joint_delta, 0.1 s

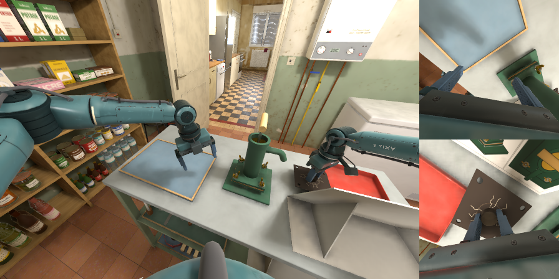R joints 98 59 -120 79 -81 68 -6, 499 -422 54, 1 0 -100, -39 92 -1, 33. L joints 102 24 -107 91 102 -67 86, 497 46 145, 7 -18 -98, 38 -91 19, 110. Torso joints 442. Base. Camera 116 2 525, 80 1 -59, 2 -100 0

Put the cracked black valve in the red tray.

R493529513438515517413492 L500500500501500500500500
